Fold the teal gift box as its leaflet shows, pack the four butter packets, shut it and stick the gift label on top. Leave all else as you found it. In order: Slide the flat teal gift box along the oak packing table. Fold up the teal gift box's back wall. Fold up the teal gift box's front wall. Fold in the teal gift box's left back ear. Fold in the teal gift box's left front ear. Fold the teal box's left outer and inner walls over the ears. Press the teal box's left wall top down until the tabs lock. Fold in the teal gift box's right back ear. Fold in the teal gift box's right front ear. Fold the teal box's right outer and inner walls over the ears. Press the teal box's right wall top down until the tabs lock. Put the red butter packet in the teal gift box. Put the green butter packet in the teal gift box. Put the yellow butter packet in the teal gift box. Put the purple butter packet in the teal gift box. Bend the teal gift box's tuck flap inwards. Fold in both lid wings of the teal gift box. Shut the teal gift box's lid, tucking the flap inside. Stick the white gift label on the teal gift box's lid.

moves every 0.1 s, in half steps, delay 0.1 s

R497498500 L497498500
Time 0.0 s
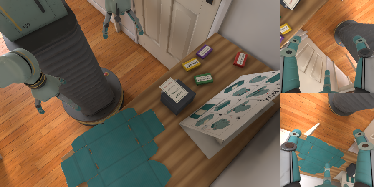C564 R411650319500600500584500555142t500418647i571541647m429541647e345598295 L474628389500600500416500445142t500582647i571459647m429459647e507592446

B501495504
B504482514
L493496499 B508466527
B511456534
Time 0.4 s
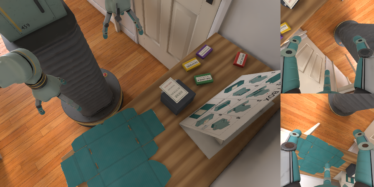C564 R412650318499600500582501557142t500418647i571541647m429541647e345598293 L473629389499600500418499443142t500582647i571459647m429459647e505592446

B511456534
B509465527
B505481515
hold
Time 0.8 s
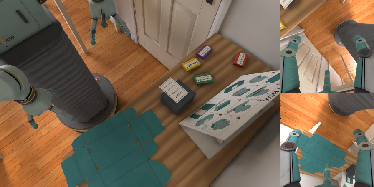C564 R407651306501600501577499564142t500418647i571541647m429541647e345599278 L460628382501600501423501436142t500582647i571459647m429459647e490592445

hold
hold
hold
hold
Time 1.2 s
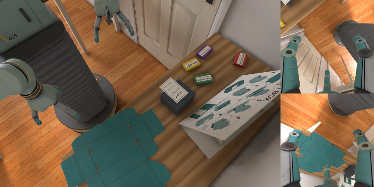C564 R410650310499600500577501564142t500418647i571541647m429541647e347598277 L464629387499600499423499436142t500582647i571459647m429459647e489592446

hold
hold
hold
hold
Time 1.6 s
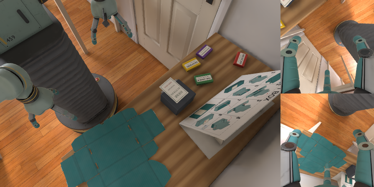C564 R408650308500600500577500564142t500418647i571541647m429541647e346598277 L462628384500600500423500436142t500582647i571459647m429459647e489592445

hold
hold
hold
R517480459520508480500t500502500i499499500m501499500 L502506436499484504500t500498500i498501500m502501500
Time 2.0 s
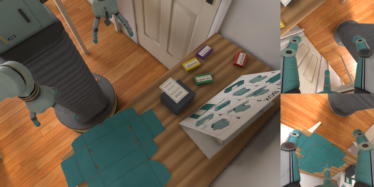C564 R409650308500600500577500564142t500418647i571541647m429541647e346598277 L463628385500600500423500436142t500582647i571459647m429459647e489592445

R539460420540516460500t500510500i492495500m508495500 L512518376496468507500t500495500i496503500m504503500
R554446385555524442500t500512500i490494500m510494500 L517526327497456510500t500495500i496503500m504503500
R557442370556524438500t500510500i491495500m509495500 L516530313495452512500t500496500i496502500m504502500
R555442368544514437500t500507499i491495499m509495499 L513530319495450512500t500498501i497502501m503502501
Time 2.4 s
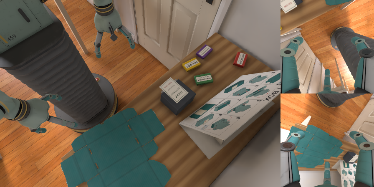C564 R418643294526593524578465551124t500430647i561535647m439535647e334607274 L465632362494600498438495421137t500576647i566462647m434462647e490595426

R554440373521502439500t500506500i491495500m509495500 L510530329495448512500t500490502i486508503m514508503
R556440377493486441500t500505500i491495500m509495500 L508528338494448510500t500500501i497501501m503501501e468536362
R556440377469474444500t500506500i490494500m510494500 L504528345494446510500t500493501i489506502m511506502e460536363
R557440375453468447500t500507500i490494500m510494500 L500528350499434504500t500504498i506496498m494496498
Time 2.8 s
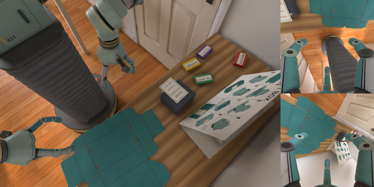C564 R428633272554578530559439553103t500437647i550529647m450529647e332611273 L466637333489599494465490407122t500572648i559466649m441466649e486600403

R553442380450466451500t500508500i490494500m510494500 L496526354505422497500
R536460415463476466500t500508500i496498500m504498500 L491526357511412491500
R518476455479488482500t500508500i496498500m504498500 L484526365513408488500
R503490487491496492500t500508500i497498500m503498500 L482524377513408488500
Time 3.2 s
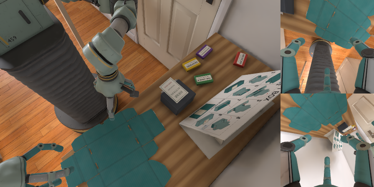C564 R435626257566571523537442573085t500446647i542524647m458524647e336608274 L466642312492600494503495400132t500575647i563463647m437463647e478601387

Rt500504500i499500500m501500500 L482520389512412489500e385478370
Rt500507500i487492498m513492498 L486514422509434492500
Rt500504500i498499500m502499500 L493506457505462494500
Rt500509499i490494498m510494498 L498502487501484496500
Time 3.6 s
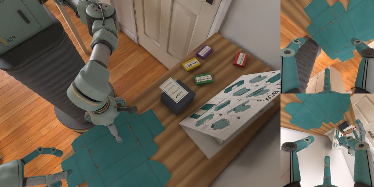C564 R435625255568570522535443574070t500454647i536520646m464520646e337607274 L463645294499600500547501412133t500575646i564463647m436463647e461598366

Rt500501500i505503501m495503501
Rt500499500
hold
hold
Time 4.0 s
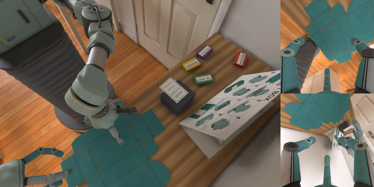C564 R436626256567570522535443574072t500456647i538522647m462522647e337607274 L464646293500600500550500414133t500575646i564463647m436463647e458598363

L497496503
R498496506 L498494506
R499494507 L496494507
L498494509
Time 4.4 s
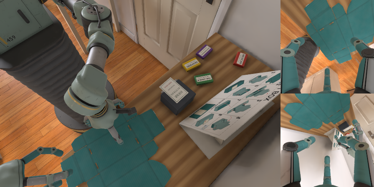C564 R435626255567570522535443574074t500455647i539522647m461522647e336607274 L463646293500600500550500414133t500575646i564463647m436463647e458598363

hold
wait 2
L499498504
R499502504 L499504504
R499512504e510516503 L499514504e491516492
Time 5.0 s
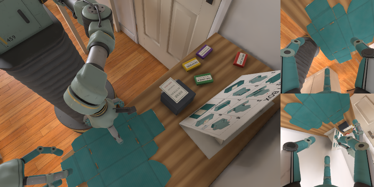C564 R435625256567570522535443574074t500455647i539522647m461522647e336607274 L463645294500600500550500414133t500575646i564463647m436463647e459598364

R499528504e511532502 L499528504e491530492
R499542504e511546502 L499542504e491546492
R500554506e509554502 L499554504e492556493
R500556503e509554502 L499556504e494558495
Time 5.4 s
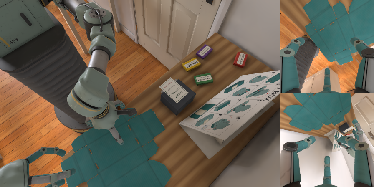C564 R435632256567570522535443574074t500455647i539522647m461522647e336614274 L463652294500600500550500414133t500575646i564463647m436463647e459604364

R499550504e507550501 L499550504e494552495
R499546504e509548502 L500548506e494550495
R499540504e509542502 L500540506e492544493
R499536504e511538502 L500536506e491540495
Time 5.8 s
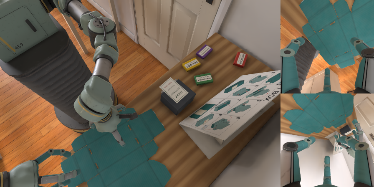C564 R435641256567570522535443574074t500455647i539522647m461522647e336622274 L463661294500600500550500414133t500575646i564463647m436463647e459612364

R499542504e510544501 L499542504e492548493
R499542504e510546501 L499544504e492548493
R499546504e509550502 L499548504e492552493
R500544503e509546502 L499544504e492548493
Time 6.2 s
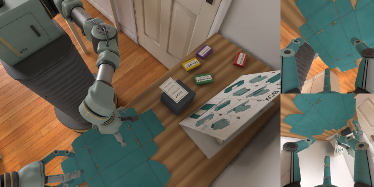C564 R435647256567570522535443574074t500455647i539522647m461522647e336628274 L463667294500600500550500414133t500575646i564463647m436463647e459618364

R500544503e510546503 L499544504e491546492
R499544504e510546503 L499546504e490548494
R499548504e509550502 L499548504e491554492
R499552504e509556502 L499552504e492558493
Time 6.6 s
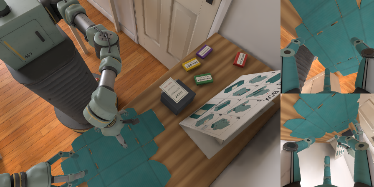C564 R435656256567570522535443574074t500455647i539522647m461522647e336638274 L463677294500600500550500414133t500575646i564463647m436463647e459628364

R500550503e511552502 L499550504e492554493
R500550503e510554503 L499552504e492554493
R500548506e509552502 L499548504e492554493
R500542506e509548502 L499542504e492550493
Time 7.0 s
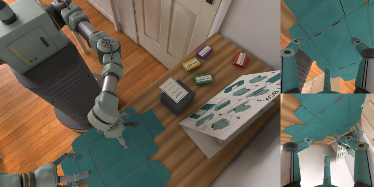C564 R435665256567570522535443574074t500455647i539522647m461522647e336647274 L463686294500600500550500414133t500575646i564463647m436463647e459637364

R499528504e511536502 L499530504e491538492
hold
R499504504
hold
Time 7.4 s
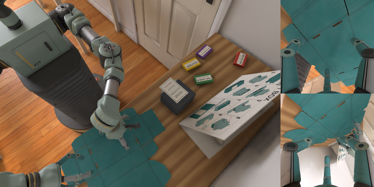C564 R435669256567570522535443574074t500455647i539522647m461522647e336651274 L463690294500600500550500414133t500575646i564463647m436463647e459642364

hold
R500500503
hold
hold
R500502503 L502514501
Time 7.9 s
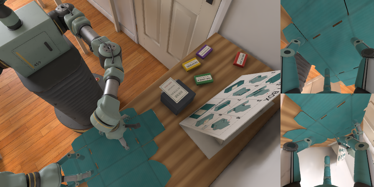C564 R435669256567570522535443574074t500455647i539522647m461522647e337652274 L463689294500600500550500414133t500575646i564463647m436463647e459642364

R500504503 L502532501
R500508503 L501546498499500502500
R502508504 L501546498
R502508504 L501532498
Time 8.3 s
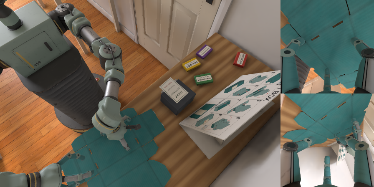C564 R435670256567570522535443574074t500455647i539522647m461522647e337652274 L463694293500600500550500414133t500575646i564463647m436463647e459644363

R502508504 L499516504500498500500
R500508503 L483512523500494500500
R502510501 L468512541500490500500m499501500
R503510503 L453512555498488499500
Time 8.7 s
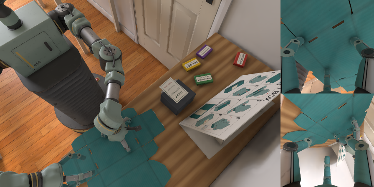C564 R435672256568570522535443574074t500455647i539522647m461522647e337653274 L463696293500600500551500414133t500575646i565463647m436464647e459646363

R502510504 L446512562498488499500
R502510504 L444512565498488499500t500499501m500498500
R500510503 L445512566500486500500t500499500i497498500m500497500
R502508501 L445512566500486500500i497497500
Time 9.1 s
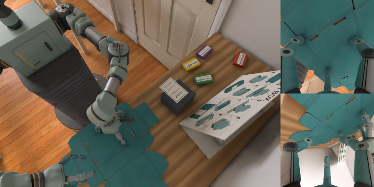C564 R436674256567570522535443574074t500455647i539522647m461522647e337655274 L454696303500600500557500418134t500575647i567464646m434464646e468650372

R502508501 L448512563500488500500i496497501m501497500
L462512547500492500500i496497501m502498500
L478512529
Lt500499501i495496501m503498501
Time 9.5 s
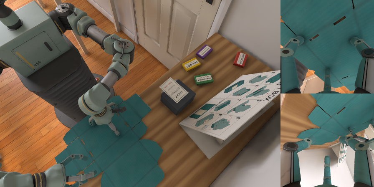C564 R436676256567570522535443574074t500455647i539522647m461522647e337655274 L448696311500600500562499421135t500575646i567464646m434463646e471652376

Lm503498501
Li495495501
Li494495501m504498501
L491512508500496503500i494494501
L482512508500494503500t500498501
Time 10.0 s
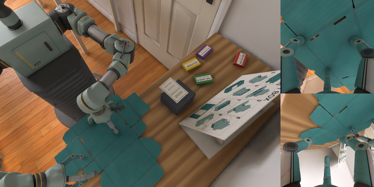C564 R436676256567570522535443574074t500455647i539522647m461522647e337655274 L447696312501600499562499422135t500576647i566465646m434462646e471652376

L479512509m505499501
Li493493501m504500501
L488512505t500498500m504501501
L493512505502498501500i492494501m504501501
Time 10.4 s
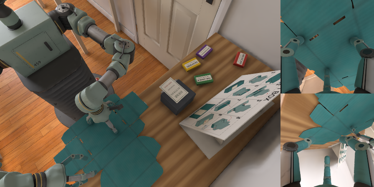C564 R436676256567570522535443574074t500455647i539522647m461522647e337655274 L445696312501600499564499423135t500575647i567464646m435461646e471652376

L493512505m504502501
Li491494501m505502501
hold
R500498503 L495512506494498498500m505503502
R503498503500498503500 L493512508484496488500i490495502e513504516
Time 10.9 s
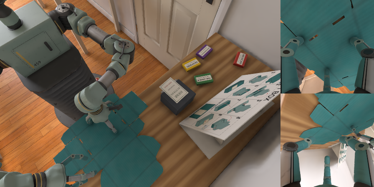C564 R436676256567570522535443574074t500455647i539522647m461522647e337655274 L445696312501600499564499423135t500575646i566462646m434461646e471652376

R505498504500496503500 L493512508474494478500i490495502m506504502e517500523
R507498504500494500500 L494512510468494473500e522490530
R507498504e515498505 L494512510465492470500i489495502m505505502e519484527
R507500501500496500500 L498512509464492469500m505506502e517476523
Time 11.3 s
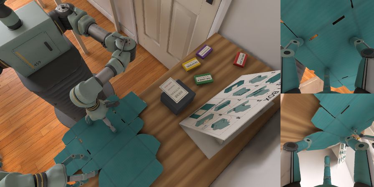C564 R437676256566571523534443575074t500455647i539522647m461522647e338654275 L444696313511599487564483425135t500575646i563458647m436460646e473651379

R510508506500496500500 L499512507470492474500i494499501e510476513
R518524516501494498500 L502510504480494483500i495500500m504507502e505486507
R525536527505494497500 Lt500498501i496501500e503496503
R529530533507496495500 Li498502500m503508502
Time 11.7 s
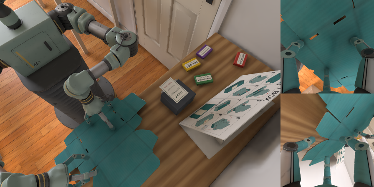C564 R438677257566571525532443576074t500455647i539522647m461522647e340655275 L443697313526592470561461431133t500575646i559456647m436460646e475646382

R530514536510498495500 Li499503500
R528504538510500495500 Li500504501m503508502
R530494536510502495500 Li501505501m503508502
R531482535508506497500 L506508500i502505501
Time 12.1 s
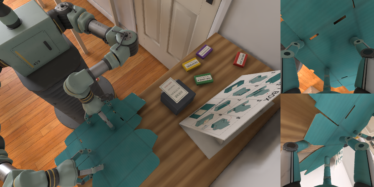C564 R443681262567568530529439573074t500455647i539522647m461522647e343659277 L443697313526591469561459432132t500575647i559457647m436462647e476646383

R525476529 L507508498504496501500i502505501
R513484522501500498500 L508508497512496510500t500497501i503505500m502507502
R501498514496492499500 L510506495520496517500i503505500
R497506510493486496500 L510508495527498521500i504506499
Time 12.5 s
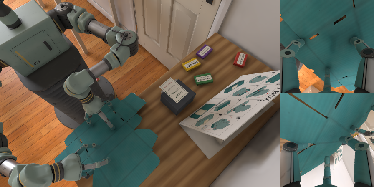C564 R447678267569565530530436571074t500454647i539522647m461522647e345659277 L443697313525592471562461432132t500575647i561460647m436464647e476646382

R492512512487484494500 L510508495530498523500i504506500m502505501
R488514516479482490500t500503500 L511508496530500523500i504506500
R483516523473480485500 L511510496532500525500i505507500
R481516526467480483500t500506500 L511510496532500525500m501503500
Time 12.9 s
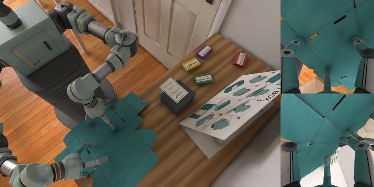C564 R446681268569565532522440577077t500451647i539522647m461522647e344661277 L444696313513598484566479428132t500575647i562461647m436465648e474645381

R479516527466478481500 L510510498527500523500i505507499
R478512529465474483500t500508499 L508512499t500496501m500502500
R477506533465470486500 Li505507500m500501500
R476502534465466486500t500508499 Li504507500
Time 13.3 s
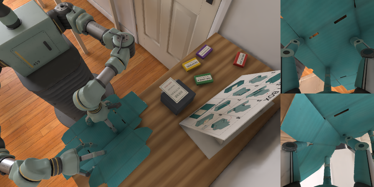C564 R442684272572564528504456590076t500452647i539522647m461522647e335666276 L444696312501600497568497427132t500575647i565462646m437465647e472644378

R476504537466466487500t500504500e477514496 Lm499500500
R476510540466466484500t500504500e474526499
R476520546467466483500t500505500e470532501 Lm498500500
R477528549469468481500 Li500507501m498500500
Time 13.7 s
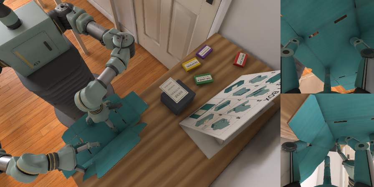C564 R439685276572564529486472595076t500452646i539522647m461522647e331668275 L444696312500600498568498427133t500574647i567463646m437464647e472645378

R479536543473474482500t500506500 L503512503504500501500t500497500
R484546531 Li497506502m498500500
R491544519491492495500 Li496506502
R497534510i504500500 Li494506503m499501500
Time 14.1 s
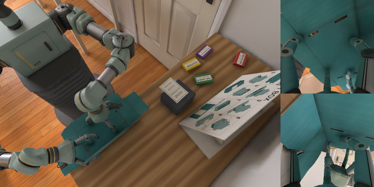C564 R435690282574561530469490595071t500455647i533523646m461522647e325674276 L444696312500600499568499426136t500573646i571465645m435462647e472645377

Ri509500501 Lt500499501
R501526508502500501500i511501501 L503510503i492505503m500501500
Ri513502502 Lt500499501i491505502
Ri515502502 Lm501501500
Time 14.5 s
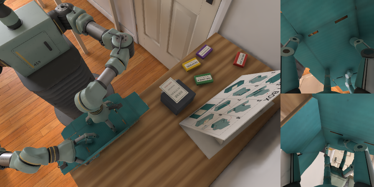C564 R435691282573561530468492594069t500455647i529523645m461522647e325674276 L444696312500600499568499426135t500573647i570466646m434463646e472645377

Ri517502502 L505508504500502500500t500497500i490501502m504502500
Ri519503502 L508484515496518499500t500490500i486502501m511506500
Ri521503502 L512458529490536497500i485503501m512506501
Ri524501502 L506448539480556493500t500492500i487504501m512506501
Ri526500502 L495454543471570488500t500495500i489505500m511506500
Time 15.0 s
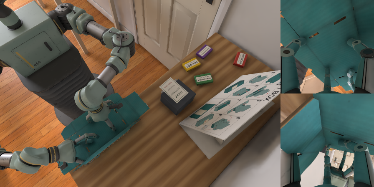C564 R435691282573561530468492594070t500455646i529525645m461522647e325674276 L445693314501600496558496419113t500564647i556468647m444468647e475641382

Ri527500502 L486470544465576486500i496502500m504502500
Ri528503502 L483478541461578485500t500496500i496502500m504502500
Rt500503500i529503501 L483482541459578486500t500494500i497502500m503501500
Ri531503501 L482484540459580486500t500499500i493504500m508504500
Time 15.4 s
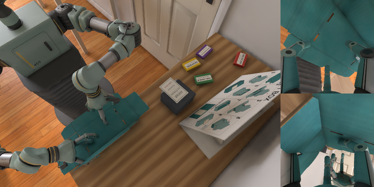C564 R435691282573561530468491594070t500455646i530524645m461522647e325674276 L444688321503597475518475405100t500559647i550471647m451472647e482642394

Ri532503501 L483488538462580486500t500487500i477513497m523513497
Ri534503500 L484494537461580485500t500497500i499501500m500501500
Ri536503500 L487502534462578486500m494497500
Ri537504500 L488508532459578486500i511494501
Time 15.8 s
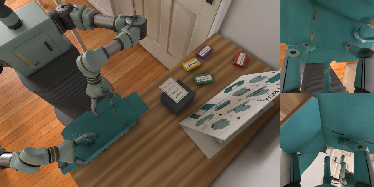C564 R435691282573561530468491594070t500455647i531523645m461522647e325674276 L441686325496590456478456413072t500551647i536479646m465479646e486645405

Ri539504499 L491512529459578486500
Ri540504498 L491516529461578485500
Ri541504498 L489524522463566481500
Ri543504497 L484536515466550478500t500499500i499500500m501500500
